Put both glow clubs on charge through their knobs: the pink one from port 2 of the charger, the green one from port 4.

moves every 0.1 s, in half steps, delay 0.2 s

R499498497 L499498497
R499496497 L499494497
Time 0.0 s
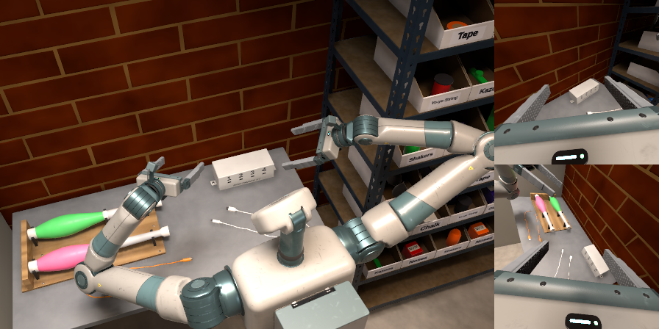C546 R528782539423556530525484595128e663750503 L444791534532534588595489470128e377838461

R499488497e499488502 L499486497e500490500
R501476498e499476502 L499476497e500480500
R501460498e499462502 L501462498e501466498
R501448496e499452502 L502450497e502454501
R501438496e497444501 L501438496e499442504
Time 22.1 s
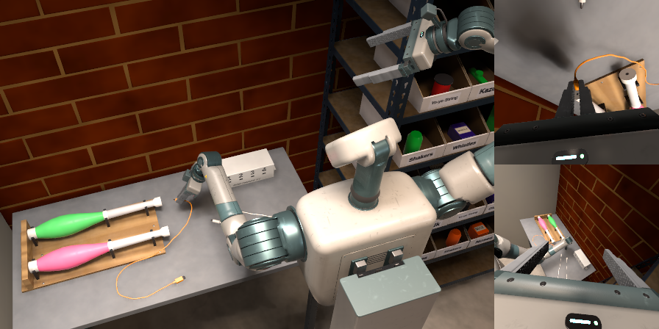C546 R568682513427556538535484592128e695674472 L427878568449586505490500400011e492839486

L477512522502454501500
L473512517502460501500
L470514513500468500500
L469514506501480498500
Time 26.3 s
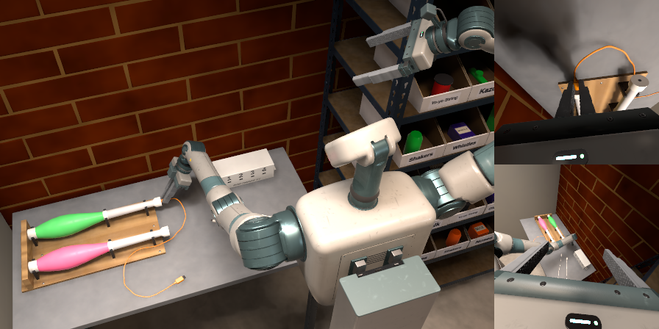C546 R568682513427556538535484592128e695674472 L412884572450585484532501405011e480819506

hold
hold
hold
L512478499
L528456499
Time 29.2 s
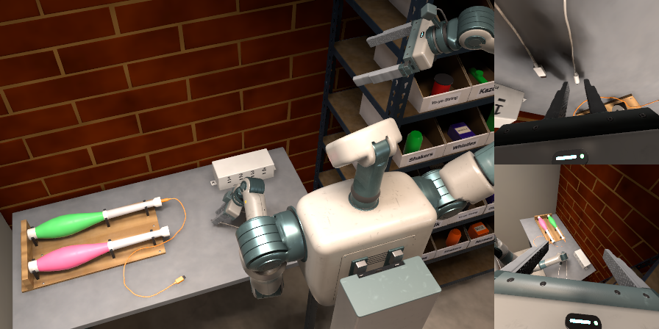C546 R568682513427556538535484592128e695674472 L463891555446583515473500404022e509851462

L497518496
hold
L499504497
hold
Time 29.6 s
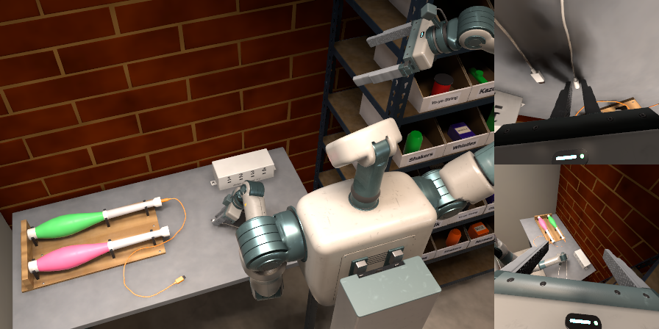C546 R568682513427556538535484592128e695674472 L463895554446583515472500404022e509852461

L499500497500500500478
hold
hold
L498500499
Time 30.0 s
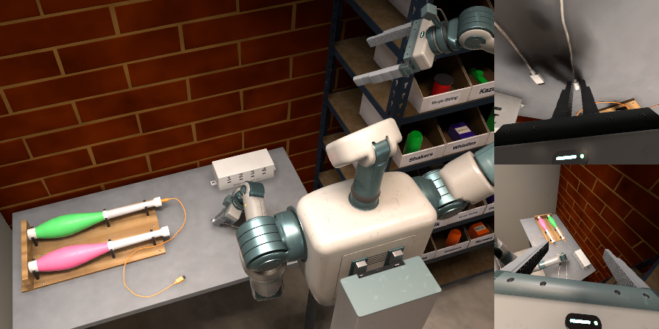C546 R568682513427556538535484592128e695674472 L463895554446583515472500404011e509852460

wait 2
L496484498500498500500
L493466496500494500500
L477442488500482500500
L462430477500470500500
L446434469500462500500e487486541
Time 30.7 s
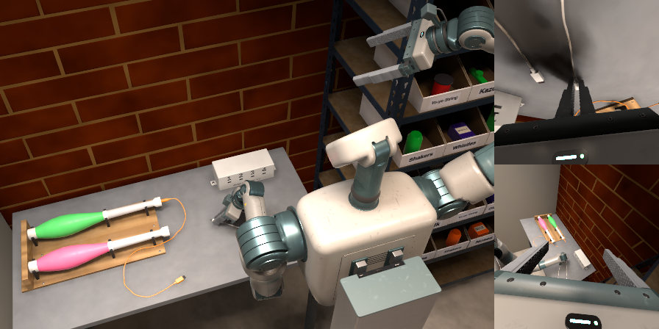C546 R568682513427556538535484592128e695674472 L462893554446583515473500404011e509851461

L436446463500458500500
L426464460498458499500
L420476459500456500500
L415490456500456500500
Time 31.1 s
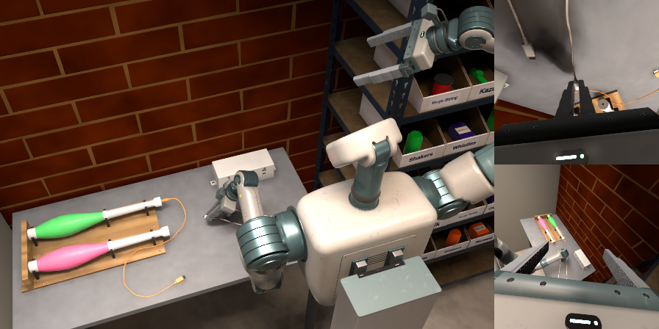C546 R568682513426556538535484592128e695674472 L455883550445583505492500400011e508850467

L411500454500458500500
L415510456500464500500
L422514463500472500500
L440514472500482500500
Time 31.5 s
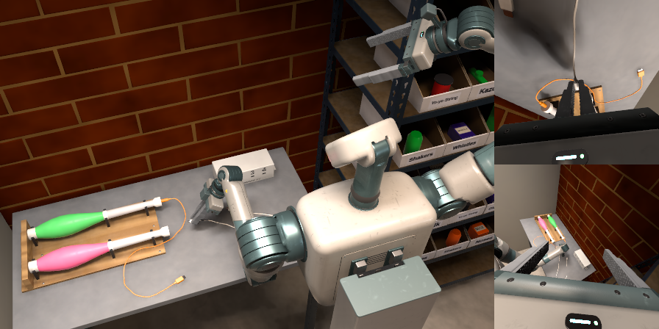C546 R568682513427556538535484592128e695674472 L441881543446583490517500402011e503847472

L458512482
hold
hold
L496500495
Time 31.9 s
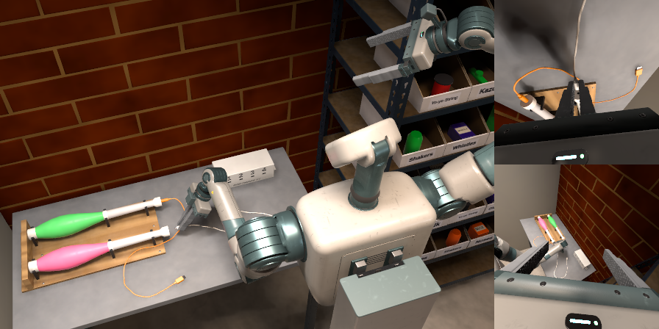C546 R568682513427556538535484592128e695674472 L430883539448583483530500405011e498846474

hold
hold
hold
L495498497
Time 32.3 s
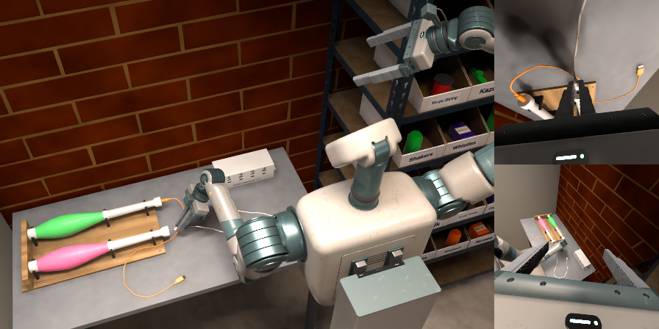C546 R568682513426556538535484592128e695674472 L429884538447583483530500405011e497846473

L488498496e486498501
L484496496501498498500e481498501
L483498493
L483498493
L483500493
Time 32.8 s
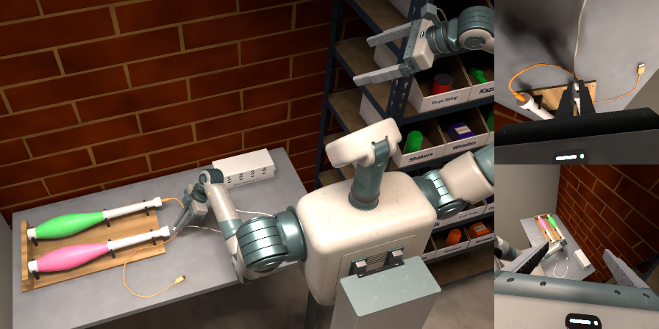C546 R568682513427556538535484592128e695674472 L427883538448583483530500405011e496846473

L481498492
L478498490
L473498490
L470498488
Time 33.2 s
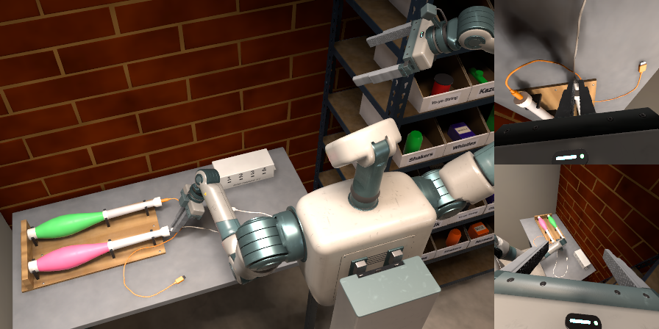C546 R568682513427556538535484592128e695674472 L425884537449584483531500405011e494846473

hold
hold
L489498494
L493498496
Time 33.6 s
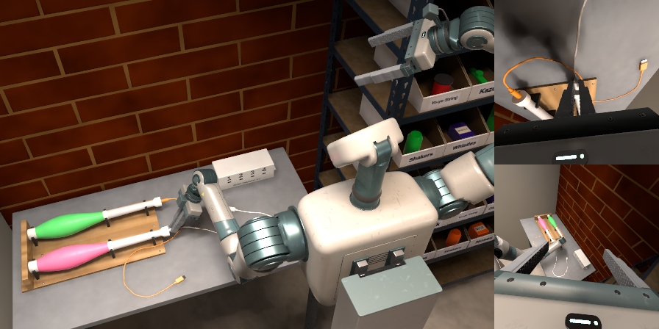C546 R569682513426556538535484592128e695674472 L423884537450585483531500405011e492846473

L499498497
L501498498
L501498498
hold
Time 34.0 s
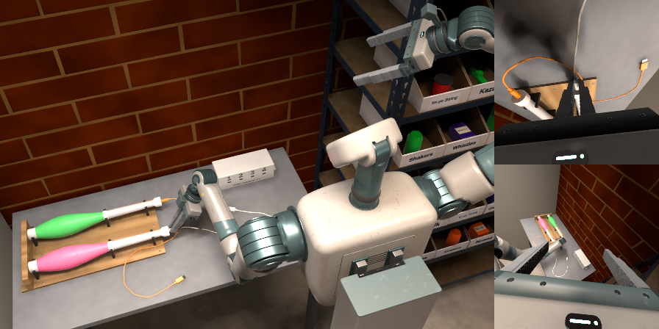C546 R568682513427556538535484592128e695674472 L423884537449584483531500405011e493846473

hold
L501498498499500502525
hold
hold
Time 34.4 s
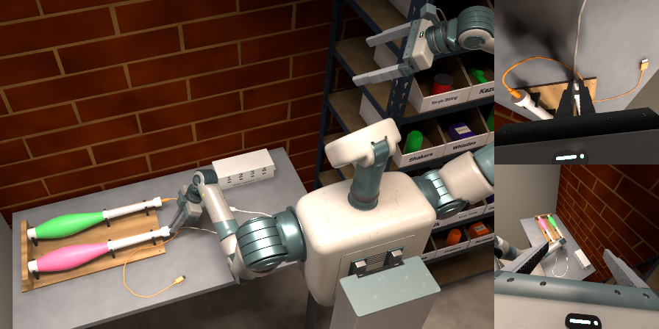C546 R568682513426556538535484592128e695674472 L423884537448584483531500405011e493846473

hold
hold
L499498497
hold
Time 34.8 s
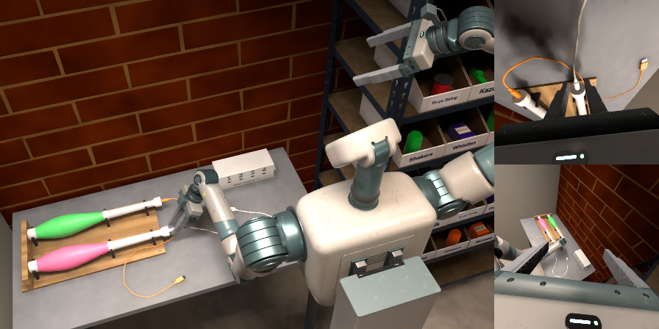C546 R568682513427556538535484592128e695674472 L423883537448584483531500405036e493846473

hold
L511480501
L525460509
L549440522500506500500e547488530
L571432534500512500500e561486535
L589436546500518500500
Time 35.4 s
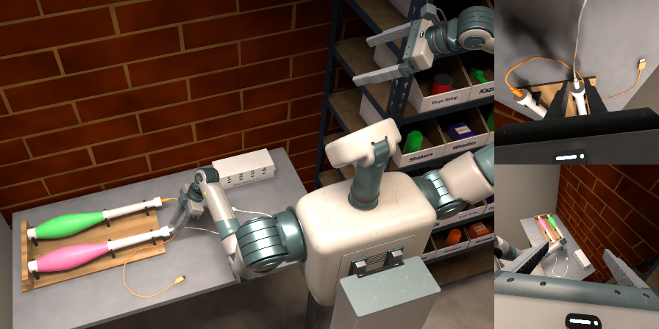C546 R568682513427556538535484592128e695674472 L425881537448584483531500405036e494846474

L597446552501522503500
L603464558501526503500e551492516
L604478563500528504500e535494507
L606494564501530503500e517498502
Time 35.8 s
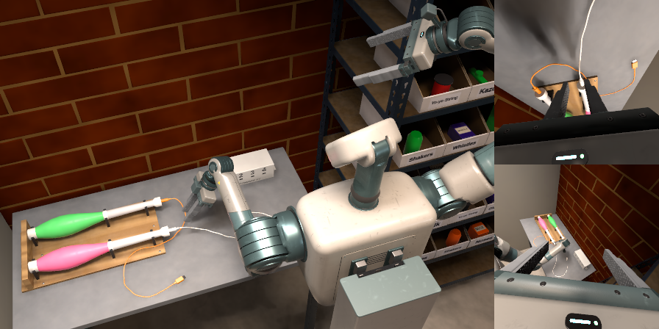C546 R568682513427556538535484592128e695674472 L438871544446584488522500402036e504844479

L604508565501532503500e504500500
L604526563499532502500e499502497
L600540563499532502500e501502498
L591558558502532501500e498502495
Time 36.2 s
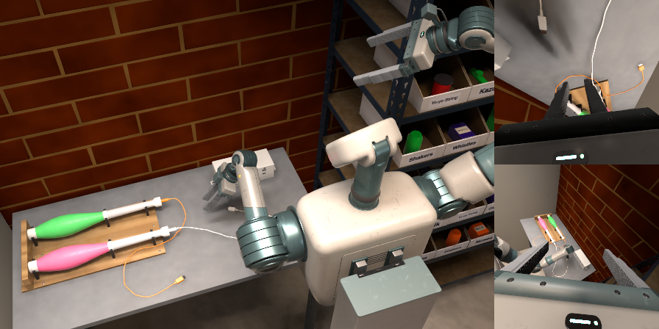C546 R568682513427556538535484592128e695674472 L456868556443582497505500400036e509844479

L582574551502530501500e503504490
L561582538502526501500
L541580525501518498500
L523564512
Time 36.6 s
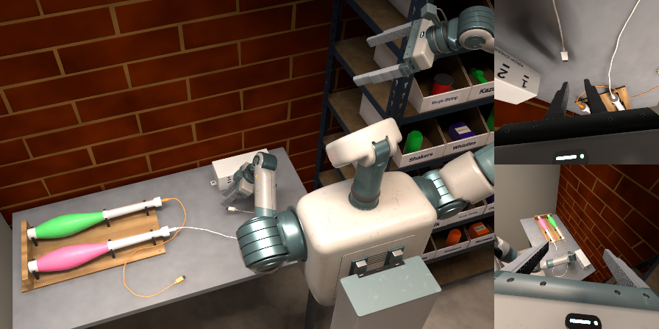C546 R568682513427556538535484592128e695674472 L472877566442581508487500401036e509844479

L509544505501506498500
L503524499
hold
hold
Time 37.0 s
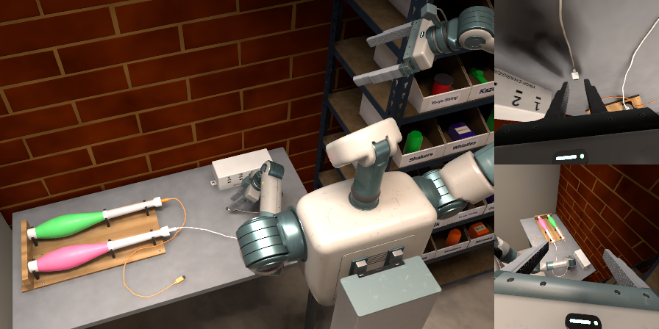C546 R568682513427556538535484592128e695674472 L478888570442581512479500402036e510845477

hold
hold
L498512499501500498491
L496522500
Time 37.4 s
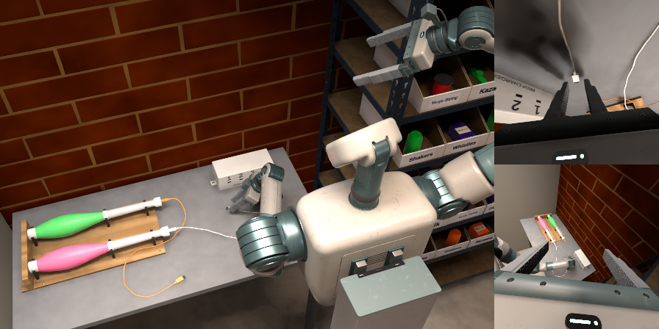C546 R568682513427556538535484592128e695674472 L478890569443581513478500402036e510845477

L496528500
L498524499
L498518499
L499510497
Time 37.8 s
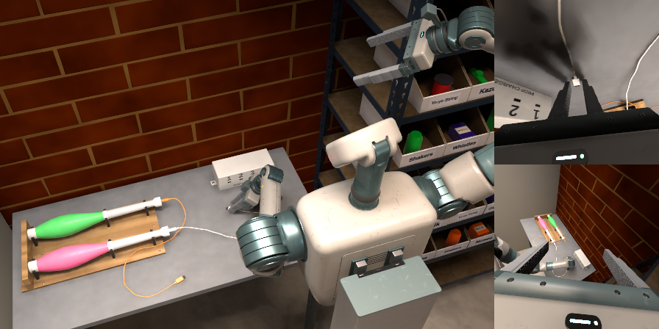C546 R568682513427556538535484592128e695674472 L478893570443581513478500402027e510845476

L499504497
hold
L499502497500500500473
hold
hold
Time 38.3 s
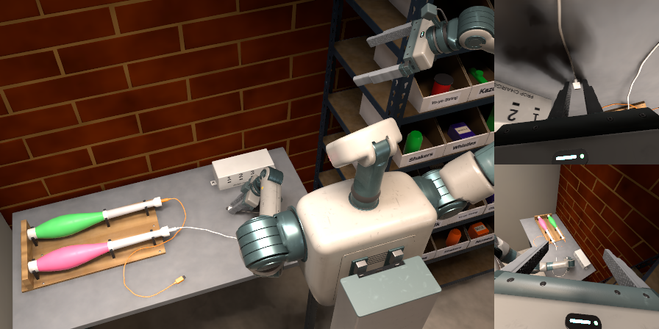C546 R568682513427556538535484592128e695674472 L478895570443581513479500402027e510845476

hold
hold
hold
L498482499
L500460500500504500500
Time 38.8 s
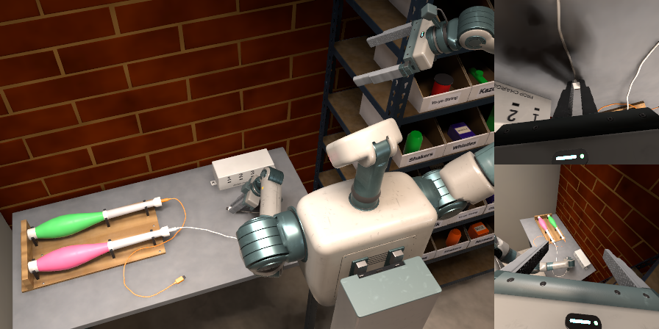C546 R568682513426556538535484592128e695674472 L478895570443581513479500402016e510845476

L504424502500516500500
L510398503500530500500e479508489
L518396505500540500500e470510484
L520410509502546501500
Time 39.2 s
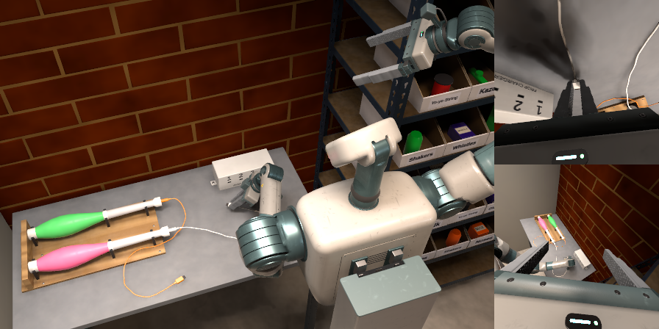C546 R568682513427556538535484592128e695674472 L478888570444581516473500404016e510845476

L523434512500548500500
L524452515500548500500
L524468518500548500500
L525478520500548500500
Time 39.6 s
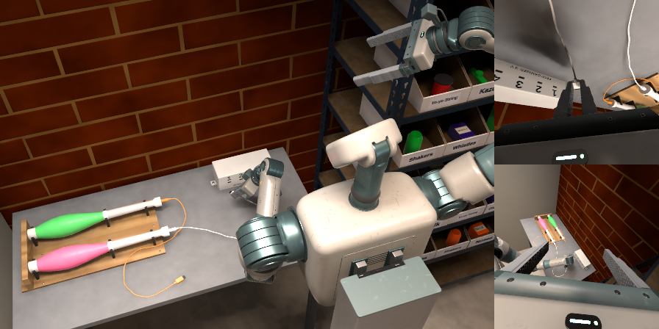C546 R568682513426556538535484592128e695674472 L482873572450581530449501414016e505847473

L523488524500548500500
L524496527500550500500
L522508530502550501500
L520520534503550499500e446496491
